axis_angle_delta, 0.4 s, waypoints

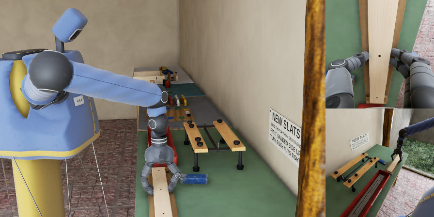R 613 -347 31, 0 0 -100, -96 -27 0, 54, tips 0 -39 176, 15 37 177, -15 37 178. Base. Camera 925 -1608 650, -22 95 -23, 97 22 -3

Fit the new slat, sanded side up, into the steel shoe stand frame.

position: 0.0 0.0 0.5; gripper: 3.7; thumb: 0.0 3.0 -0.9; index: 0.0 -2.4 -0.5; middle: 0.0 -2.2 -0.5
base: 0.0 0.0 0.0
